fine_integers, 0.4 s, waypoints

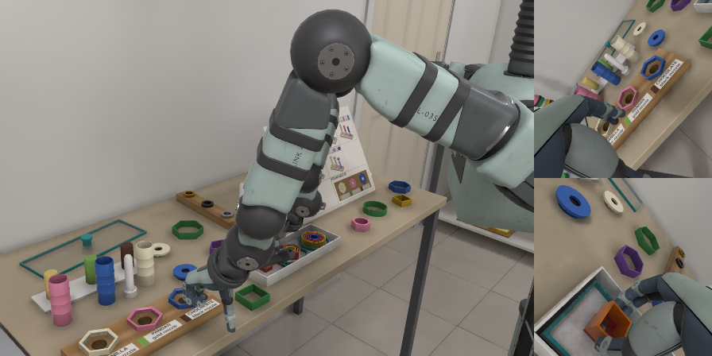R 488 -187 38, -1 0 -100, 88 -48 -1, 30, tips 13 17 105, 20 60 105, 6 60 105, -8 36 47. L 500 195 146, -1 -1 -100, -86 51 0, 81, tips 12 9 104, 20 -87 105, 5 -88 105, -8 -34 55. Base. Camera 279 875 681, 19 -91 -38, -97 -22 5
48841,-18657,3757,-27015,-15947,133,3039,1262,1721,10463,1969,6024,10493,559,6016,10535,-843,3573,4671,49981,19549,14642,15537,-27172,49,8060,1242,928,10361,1982,-8660,10517,512,-8825,10541,-832,-3387,5518,0,0,0

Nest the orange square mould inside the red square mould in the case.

48857,-18602,2477,-27008,-15953,117,1544,1358,2909,10244,1945,5437,10353,493,5492,10407,-841,3576,4664,49988,19554,14638,15539,-27177,24,8060,1251,955,10384,1985,-8818,10546,506,-8846,10539,-832,-3369,5538,7,-19,-1
